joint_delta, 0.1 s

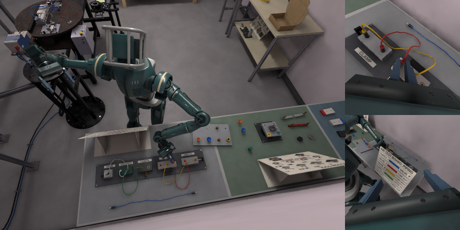R joints 63 78 -8 115 -49 88 -35, 331 -262 1361, 35 74 -58, 93 -19 32, 110. L joints 83 70 -116 125 30 -91 129, 393 419 950, 35 62 -71, 87 -49 0, 12. Torso joints 479. Base. Camera 665 489 2099, -46 -15 -88, -36 93 3

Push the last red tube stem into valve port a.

L488493498491492506508488 B500500500
